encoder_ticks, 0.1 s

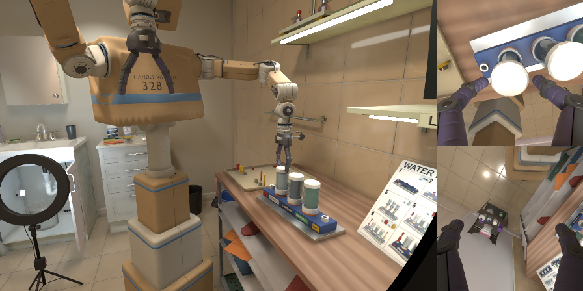R joints 134 27 -95 120 -83 41 94, 293 -187 1301, 0 0 -100, 0 100 0, 126, tips 0 -74 146, 0 74 147. L joints 86 39 -114 82 -63 1 -84, 414 341 977, 0 0 -100, 79 -62 0, 62, tips 0 40 146, 0 -39 146. Torso joints 688. Base. Camera 894 -524 1286, -69 69 -22, 71 70 -2
3574,2360,968,3415,1101,2520,3113,126,0,-74,146,0,74,147,3029,2491,749,2983,1331,2055,1091,62,0,40,146,0,-39,146,688,0,0,2048

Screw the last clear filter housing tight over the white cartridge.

3574,2360,967,3415,1102,2519,3113,126,0,-74,146,0,74,147,3003,2498,796,2973,1304,2036,1384,62,0,40,146,0,-39,146,688,0,0,2048
